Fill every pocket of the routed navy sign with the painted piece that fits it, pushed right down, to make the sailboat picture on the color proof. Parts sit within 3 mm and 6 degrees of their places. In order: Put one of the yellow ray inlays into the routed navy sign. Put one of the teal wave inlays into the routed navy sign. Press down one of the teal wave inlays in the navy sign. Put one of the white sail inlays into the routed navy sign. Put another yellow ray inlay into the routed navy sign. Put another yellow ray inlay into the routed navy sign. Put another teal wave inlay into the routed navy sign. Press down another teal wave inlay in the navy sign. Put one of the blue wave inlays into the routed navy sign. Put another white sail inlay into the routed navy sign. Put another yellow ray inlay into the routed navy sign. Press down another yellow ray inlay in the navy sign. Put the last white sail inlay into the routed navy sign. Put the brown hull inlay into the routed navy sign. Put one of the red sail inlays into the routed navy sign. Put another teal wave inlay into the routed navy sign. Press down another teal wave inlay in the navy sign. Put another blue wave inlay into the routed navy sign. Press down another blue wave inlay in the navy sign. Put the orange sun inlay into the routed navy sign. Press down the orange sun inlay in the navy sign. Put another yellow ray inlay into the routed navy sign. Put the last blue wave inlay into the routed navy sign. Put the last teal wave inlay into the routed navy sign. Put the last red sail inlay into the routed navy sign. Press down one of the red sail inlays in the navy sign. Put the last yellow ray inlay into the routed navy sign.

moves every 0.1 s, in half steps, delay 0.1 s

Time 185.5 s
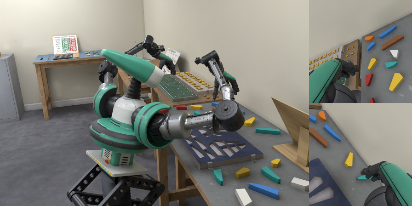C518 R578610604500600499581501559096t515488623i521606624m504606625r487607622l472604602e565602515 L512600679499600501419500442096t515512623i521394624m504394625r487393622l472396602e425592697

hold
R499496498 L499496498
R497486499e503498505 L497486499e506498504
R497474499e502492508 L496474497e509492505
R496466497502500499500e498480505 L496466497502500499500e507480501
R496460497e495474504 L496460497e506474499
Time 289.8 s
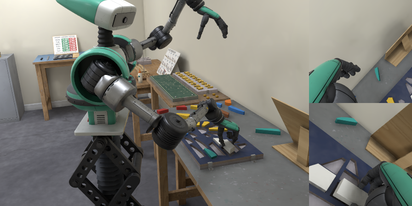C518 R574653558502600501597498524017t515523624i515569626m507543567r490541560l478540554e508598476 L563539599500600501400500502096t515512623i521394624m504394625r487393622l472396602e506543657

hold
hold
hold
R499502498499500498500
R499506498501502497500
R500508500
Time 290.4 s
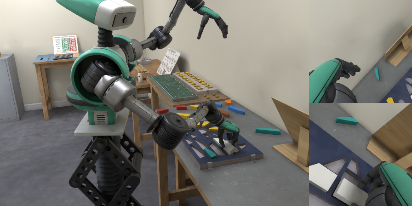C518 R574653558502600501597497524017t515523624i515569626m507543567r490541560l478540554e508597476 L563539599500600501400500502096t515512623i521394624m504394625r487393622l472396602e506543657

R500506500
R500508500
R500510500
R500510500
R498510501
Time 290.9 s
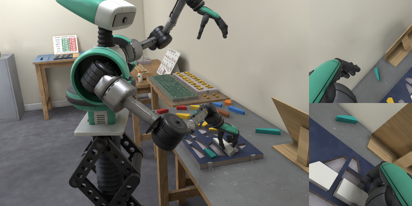C518 R574656558503600502597497523017t515523624i515569626m507543567r490541560l478540554e507599476 L563539599500600501400500502096t515512623i521394624m504394625r487393622l472396602e506543657

R498512501
R499510498
hold
hold
hold
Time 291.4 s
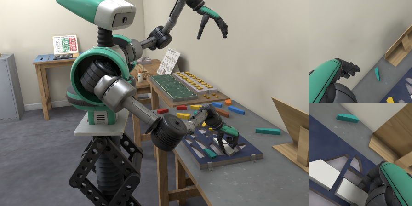C518 R574658558503600502597497523017t515524624i515569626m507543567r490541560l478540554e506599477 L563539599500600501400500502096t515512623i521394624m504394625r487393622l472396602e506543657

hold
Li498500500m500512501r500507501l500501501
Li496500500m500543488r500533498l502518507
Li495500500m501558464r502561474l505549500
Lm502544455r502555453l507562474
Li498500500m502520466r504531452l505543454
Rt501505500m500501500r499501499l500500499 Lm501505485r502505472
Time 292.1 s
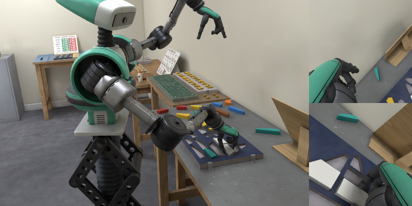C518 R574658558503600502597497523017t515524624i515569626m507543567r490541560l478540554e507599477 L563539599500600501400500502072t515512623i516396624m505454586r490458587l477456591e506543657

Lm500502493r500501488l501500480
Lm500500495r500500495
R500500500 Ll501500496
hold
Lr500500499l500500499
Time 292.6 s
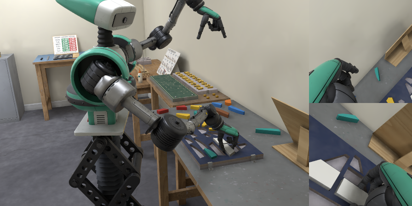C518 R574658558503600502597497523018t515523625i515569626m507544567r490542559l478540553e507599477 L563539599500600501400500502072t515512623i515394624m506456575r490460567l479461560e506543657

hold
Rt501504499i500496499
Rt500501500i500499500
Rt500499500i500501500
Rt500498500i500501500
Rt500497500i500502500
Rt500496500i500502500
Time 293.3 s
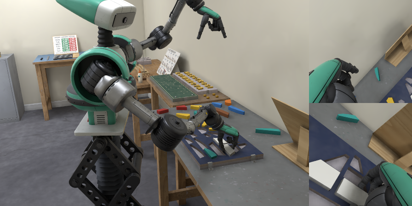C518 R574658558503600502597497523020t515523625i515570626m507544567r490542559l478540553e507599477 L563539599500600501400500502072t515512623i515394624m506456574r490460566l479461560e506543657

Rt500494500i500505500m500500502r500500502l500500501
Rt500494500m500499504r500500503l500500502
Rt500498500m500499505r500501503
Rm500500505r500500502l500500502
Rt500501500r500500502
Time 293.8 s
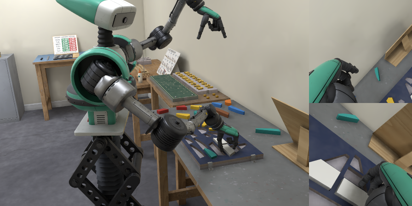C518 R574658558503600502597497523028t515517625i515575626m507543571r490542562l478540555e507599477 L563539599500600501400500502072t515512623i515394624m506456574r490460566l479461560e506543657

Rt500501500r500500502l500500502
Rr500500502
hold
Rm500500501r500499501l501500501
R500494500 L499506507500498500500t500496501i500503501
R500474500r500499501 L499524525500492500500t500491502i500509502e473502527
R500450496l500499501 L497546548500486500500t500489501i500511501e453510545
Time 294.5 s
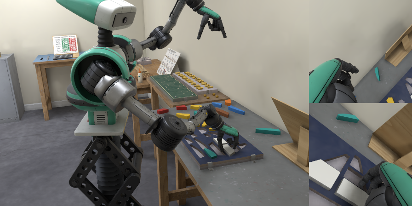C518 R574657558503600502597497523027t515518625i515576626m507544574r490541565l478540558e507599476 L563540600500600501400500501069t515510624i515396624m506456574r490460566l479461560e503543659

R497422486r500499501 L496566573500478500500t500487500i500512500
R496402469498496501500 L498578586499474498500t500490500i500511500
R492404442498494501500l501500501 L496586591499472498500t500489500i500512500
R491408422499492503500 L497588593500472500500t500487500i500513500
R490412411499490503500e483450419 L497588593500470500500t500488500i500512500
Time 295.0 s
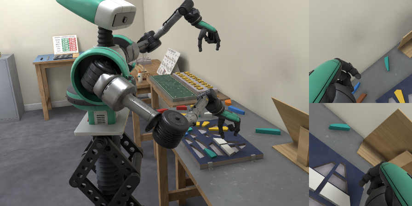C518 R573635549503600501597496526027t515518625i515576626m507544574r490540566l478539559e506590463 L562560621501600500402501479041t515492625i516416625m506456574r490460566l479461560e485552673

R491414409499490503500 L496588591502470499500t500491500i500505500
R490414411499490503500 L497588593502472499500t500498500i500504500
R490414411499490503500 L497588595500472500500t500498500
R490414411499490503500 L497588595500470500500t500500499i500503500
R490414411499490503500 L497588593502470499500t501489498i501512498m500500498r500499498l500500499
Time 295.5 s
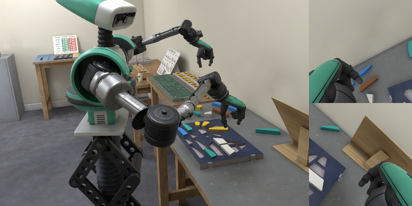C518 R570612524502600501594498535027t515518625i515576626m507544574r490540566l479539560e497577444 L562585647500600501412501453026t515482625i516426625m506456574r490460566l479461560e467555679

R490414411499490503500 L497588593502472499500t500499500i500501500m500501500r500499500l501500500
R491414409499490503500 L497588593501472497500i499497500m500500501r500500501l501500500
R491414409499490503500 L497588593501470497500t499504501m500500501l500500501
R490414411499490503500 L497588595502470499500
R491418418499492503500e465462475 L497588595502470499500
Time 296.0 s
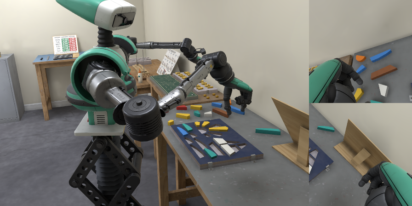C518 R567589500501600500590499543027t515518625i515576626m507544574r490540566l479539560e486566433 L561609672501600501427502431024t515480624i515426625m506456574r490460566l479461560e460556680

R493428427499492503500 L497588593501470497500
R494444443 L497588593501472497500
R496464460500496500500 L497590595502472499500
R499482480 L499590594502470499500
R500494496 L499588589502472499500
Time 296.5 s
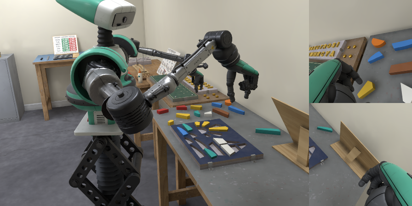C518 R565573485501600500588500548027t515518625i515576626m507544574r490540566l479539560e481561430 L560633698501600502448502414024t515480625i515426625m506456574r490460566l479461560e466561679

L500586578502476499500
L500580560502480499500
L501564533502488499500
L501542511
L503520501501498497500
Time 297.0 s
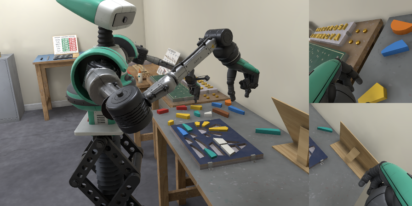C518 R565573485500600500588500548027t515518625i515576626m507544574r490540566l479539560e481561430 L560654714500600503464503407024t515480625i515426625m506456574r490460566l479461560e474569676

hold
R500500500
hold
hold
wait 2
L501498497
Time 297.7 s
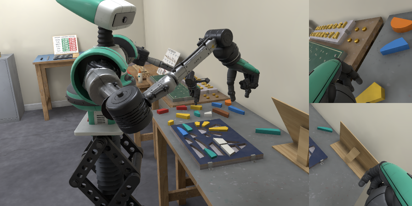C518 R565573485500600500588500548027t515518625i515576626m507544574r490540566l479539560e481561430 L560655714501600503464503407024t515480625i515426625m506456574r490460566l479461560e475569676

hold
hold
L497514504501502502500
L495526504t500497500i500502500
L497532504t500495500i500503500r500500499l500500499e515506495
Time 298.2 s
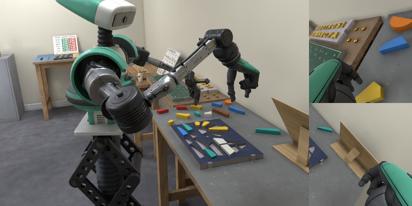C518 R565573485500600500588500548027t515518625i515576626m507544574r490540566l479539560e481561430 L560657714501600503464503407024t515480625i515426625m506456574r490460566l479461560e475570676

L498528501t500494499i500504499m500500497r500500497l500500497e513506496
L500514500t500496500i500504500m500500501r500500499l501500500
Lt500496500i500504500m500500501r500500501
Ll500500501
Lt500496500i500504500
Lt500498500i500502500
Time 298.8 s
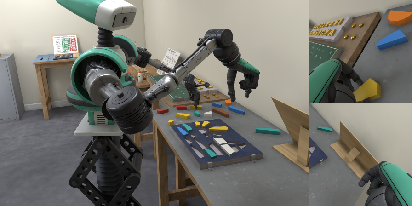C518 R565573485500600500588500548027t515518625i515576626m507544574r490540566l479539560e481561430 L559662715501600504463503407014t515473625i515431625m506457574r490460566l479461559e477571675

L500496500t500497499i500503499m500500498r500500498l500500498
L500478500t500495499i500505499m500500497r500500497
L500456496m500500497l501500497
L501440470500502500500m500500497r500500497
L504440440500504500500m500500497r500499498l500499498
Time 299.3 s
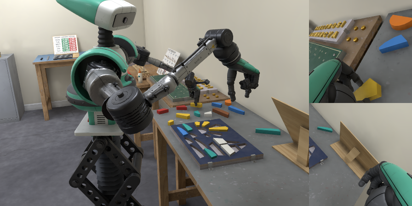C518 R565573485500600500588500548027t515518625i515576626m507544574r490540566l479539560e481561430 L560654712501600504463504407013t515473625i515432625m506457571r490460563l479461556e474568677

L510462411498504501500r500499498
L513486389498504501500
L514500379501506502500
L513502378501506502500
L512502378498506501500
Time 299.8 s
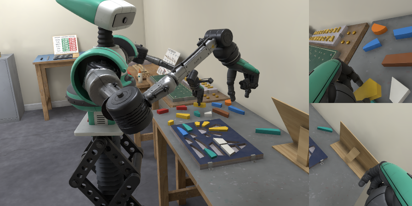C518 R565573485500600500588500548027t515518625i515576626m507544574r490540566l479539560e481561430 L562649683501600504459504409013t515473625i515432625m506457569r490459561l478460555e474568676

L512500378498506501500e533514486
L512500378498506501500e540516482
L513500380500506500500e545520478
L510502379
L513500380498504501500
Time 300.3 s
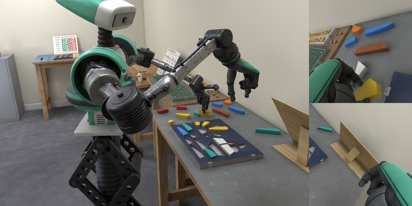C518 R565573485500600500588500548027t515518625i515576626m507544574r490540566l479539560e481561430 L565649650501600504455504411013t515473625i515432625m506457569r490459561l478460555e485573671

L513500380498506501500
L512500378501506502500
L512500378500506500500e560526446
L512500383500506500500e559522442
L512502392500506500500e552524439
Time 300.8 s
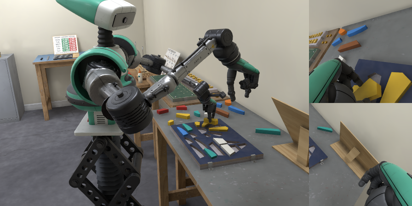C518 R565573485500600500588500548027t515518625i515576626m507544574r490540566l479539560e481561430 L568649618501600503450504414013t515473625i515432625m506457569r490459561l478460555e500581657

L509508404e543524441
L506518439498502501500
L502526472
L499520494
hold
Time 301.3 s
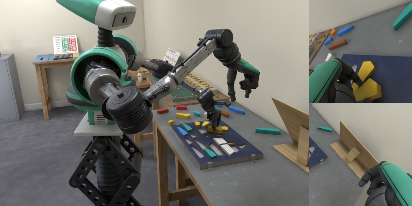C518 R565573485500600500588500548027t515518625i515576626m507544574r490540566l479539560e481561430 L569653603501600503448503415013t515473625i515432625m506457569r490459561l478460555e507586648

hold
hold
hold
hold
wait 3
L498502501502502499500
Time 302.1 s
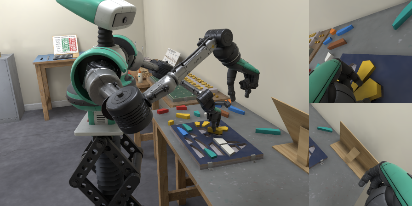C518 R565573485500600500588500548027t515518625i515576626m507544574r490540566l479539560e481561430 L569653603501600503448503415013t515473625i515432625m506457569r490459561l478460555e506586648

L500504500501502497500
L500506500501502497500
L500506500
L500508500
L500508500
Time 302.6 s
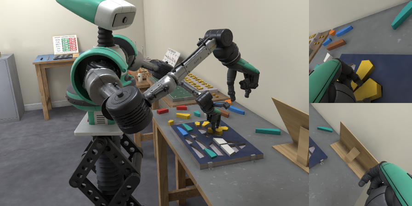C518 R565573485500600500588500548027t515518625i515576626m507544574r490540566l479539560e481561430 L569655604502600504447504415013t515473625i515432625m506457569r490459561l478460555e506586648

L500510500
L500512500
L500512500
L498510501
L498508501
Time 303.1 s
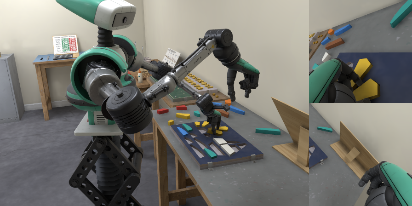C518 R565573485500600500588500548027t515518625i515576626m507544574r490540566l479539560e481561430 L569658603503600503447504415013t515473625i515432625m506457569r490459561l478460555e506587647

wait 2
L498500501
L498498501
L502498499
L504498498
L504498498
hold
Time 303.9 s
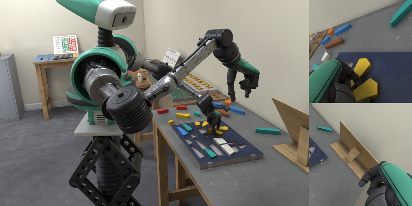C518 R565573485500600500588500548027t515518625i515576626m507544574r490540566l479539560e481561430 L569658603502600503447504415013t515473625i515432625m506457569r490459561l478460555e506588647

L500502500t499495499i501505499m500499499r500499499l501500499
L500506500
hold
hold
hold
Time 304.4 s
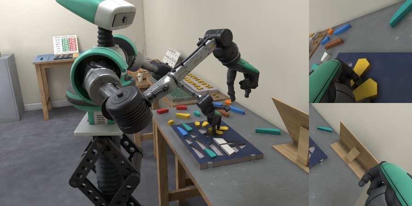C518 R565573485500600500588500548027t515518625i515576626m507544574r490540566l479539560e481561430 L569658603503600503447504415014t514472624i515432625m506456568r490458560l479460554e506588646

Lt500497499i501504499
Lt500499500i500501500
Lt500501500i500499500
Lt500502500i500499500
Lt500503500i500498500
Lt500504500i500498500
Lt500508500i500496500m500500501r500500501l500500501
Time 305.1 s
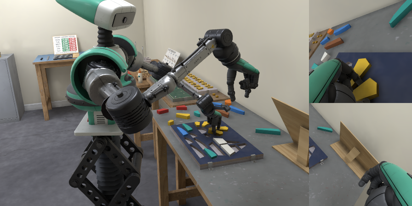C518 R565573485500600500588500548027t515518625i515576626m507544574r490540566l479539560e481561430 L569658603503600503447504415015t514473624i515430625m506456568r490458560l479460554e506588646

Lt501509501m500501504r500501503l500500502
Lt501509501i500499500m500501505r500502503
Lt501507501m500500504r500501503l500500502
L497498499t501507501m500500503
L497480499r500500502l500500502
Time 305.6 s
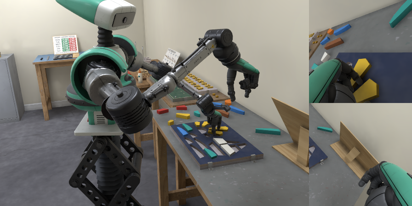C518 R565573485500600500588500548027t515518625i515576626m507544574r490540566l479539560e481561430 L569658603503600503447504415023t515480624i515427625m506456573r491460564l479460557e506588647

L498462501t500502500
L500470500t500497500
Lt500496499r499500501l500501501
L500498500
Lt500496500i500503500
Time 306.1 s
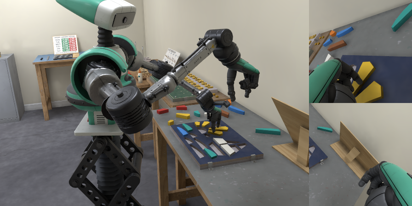C518 R565573485500600500588500548027t515518625i515576626m507544574r490540566l479539560e481561430 L569653603503600503447504415024t516480624i515427625m506457574r490460566l478461559e506586648

Lt499492500i500509500
Lt499489500i500512500
Lt500489500i501513500
Lt500490500i500506500
Lt500497500i500504500
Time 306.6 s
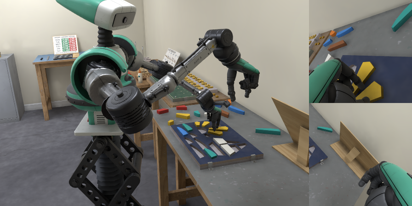C518 R565573485500600500588500548027t515518625i515576626m507544574r490540566l479539560e481561430 L569653603503600503447504415004t515467625i516441626m507457574r490460566l478461559e506586648

Lt500497500i500502500
Lt500497499i501506499m500500499r500500499
L500502500t500498500i500501500m499500500r501500500
L500510500
L500518500m500500501
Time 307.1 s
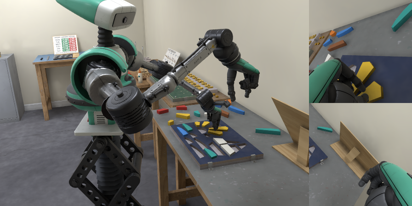C518 R565573485500600500588500548027t515518625i515576626m507544574r490540566l479539560e481561430 L569654603503600503447504415000t515464624i516444626m506457574r490460566l478461559e506586648

L500516500i500499500e503500496
L498510501r499500500
L500504500
hold
hold
Li500499500
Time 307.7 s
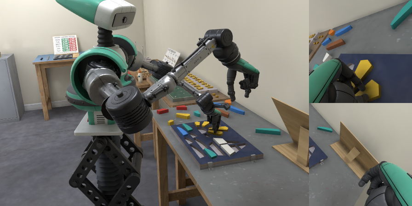C518 R565573485500600500588500548027t515518625i515576626m507544574r490540566l479539560e481561430 L569656603503600504447505415000t515464624i516443625m506457575r490460566l478461559e506586647

L500498500
L500480504
L501460515500496500500t500503500i499497500
L502462550500486500500t500508500i499492500
L502480590500476500500t500514500i499487500
L503492615500470500500t500515500i499485500e470480544
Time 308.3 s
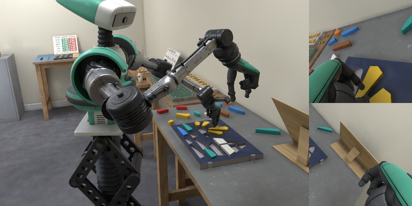C518 R565573485500600500588500548027t515518625i515576626m507544574r490540566l479539560e481561430 L570649614503600504455505411010t515471625i515435625m506457575r490460566l478461559e503583653

L504498623500466500500i500489500e473478540
L505498624500466500500e472482534
L504498623498466501500e474486528
L504498623498466501500e478486524
L504500623500468500500e485486519
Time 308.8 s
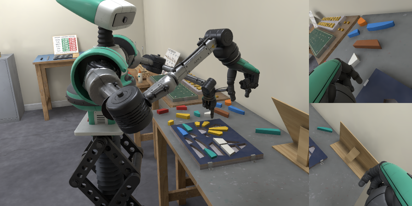C518 R565573485500600500588500548027t515518625i515576626m507544574r490540566l479539560e481561430 L572649647501600503486503401026t515482624i515425625m506457575r490460566l478461559e496579662

L504498623502468499500
L504500623500466500500
L504508612500470500500
L503514592500476500500
L503526556502484499500
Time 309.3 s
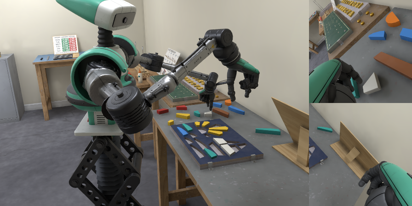C518 R565573485500600500588500548027t515518625i515576626m507544574r490540566l479539560e481561430 L573650678499600503514503401026t515482624i515425625m506457575r490460566l478461559e496578663

L500532522
L500522504
hold
L501500497500500500500
L499500498
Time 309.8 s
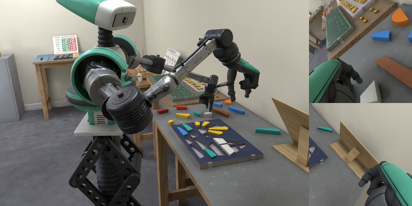C518 R565573485500600500588500548027t515518625i515576626m507544574r490540566l479539560e481561430 L573655681499600504517504402026t515482624i515424625m506457575r490460566l478461559e497580661

L500502500
L500514500
L500526500t500498500i500502500
L500530500t500495500i500504500m500500499r500499499
L501526497t500497500i500502500r500499500
L500514500t500495500i500505500
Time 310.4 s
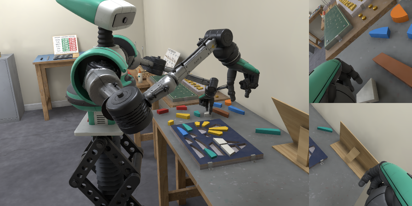C518 R565573485500600500588500548027t515518625i515576626m507544574r490540566l479539560e481561430 L573661681499600503517504402022t515479624i515427625m506457574r490460565l478461559e498582658

Lt500495500i500505500r500500501
Lm500500501
Lt500500499i500501500
Lt500497499i500504499m500500499r500500499l501500499
L500496500m500500497r500500497l501500498
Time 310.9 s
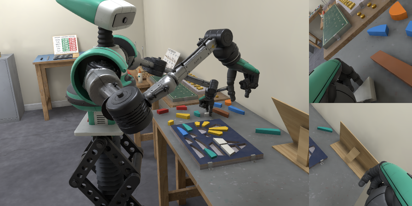C518 R565573485500600500588500548027t515518625i515576626m507544574r490540566l479539560e481561430 L573662681499600504517504402018t515476624i515430626m506457574r490460566l478461559e498583658

L500476500t500496499
L500454496500502500500m500500497r500500497l500500498
L505442473500518500500r500499498l500499498e484470526
L509442446500538500500m500500498r500499498e479466530
L514464424500556500500
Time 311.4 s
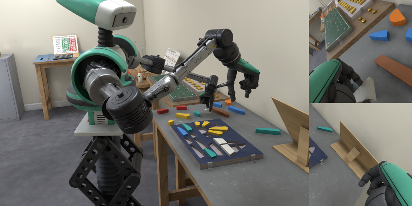C518 R565573485500600500588500548027t515518625i515576626m507544574r490540566l479539560e481561430 L574652677500600504507504400017t515475624i515431625m507457570r490459562l479460556e495577664

L516488410500566500500
L518498404500568500500
L518500404500570500500
L518502404500570500500
L518500404500570500500
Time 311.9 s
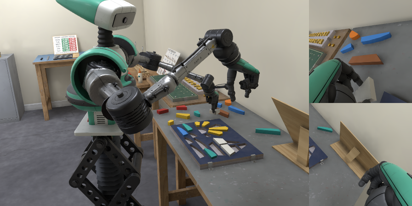C518 R565573485500600500588500548027t515518625i515576626m507544574r490540566l479539560e481561430 L578649655502600504454504412017t515475624i515431625m507457569r490459562l479460556e492576666

L518500404498570501500e501494502
L518500404498570501500e505496497
L519500406497570499500e507498496
L519498406499570498500e512498492
L520498404499570498500
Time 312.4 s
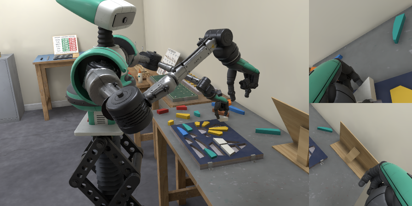C518 R565573485500600500588500548027t515518625i515576626m507544574r490540566l479539560e481561430 L583649626503600502406503465017t515475624i515431625m507457569r490459562l479460556e493575666

L520498404498570501500
L519500406498570501500
L520498405497570499500
L521498403499570498500e543494465
L521498403500570500500
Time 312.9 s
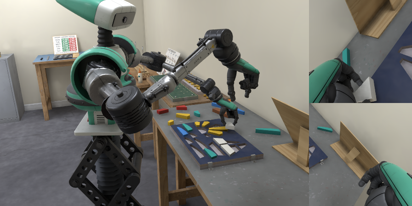C518 R565573485500600500588500548027t515518625i515576626m507544574r490540566l479539560e481561430 L587649600502600500405502530017t515475624i515431625m507457569r490459562l479460556e502575658

L520498405498568501500
L520498405497568499500
L519498411497564499500
L516500423500556500500
L510512448499538498500
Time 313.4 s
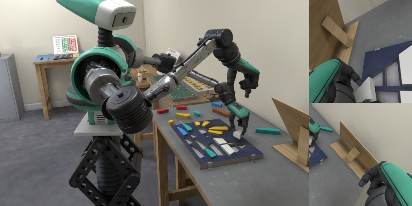C518 R565573485500600500588500548027t515518625i515576626m507544574r490540566l479539560e481561430 L592649575501600498440502580017t515475624i515431625m507457569r490459562l479460556e514578641

L504522471499520498500
L502518490500508500500
hold
L499500503499500498500
hold
